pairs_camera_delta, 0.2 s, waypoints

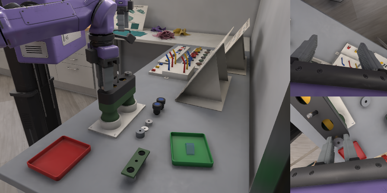R -121 -37 631, -2 89 46, 64 36 -68, 24. L -102 -330 980, -2 89 46, 10 -45 89, 94. Base. Camera 1269, 2 -89 -46

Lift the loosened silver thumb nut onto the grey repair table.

R: position x=+0 y=-9 z=-5 rotation rx=+0.1 ry=-0.3 rz=-0.1 grip=-6 | L: position x=+0 y=+0 z=+0 | base forward=+1 left=+0 turn_left=+0.0
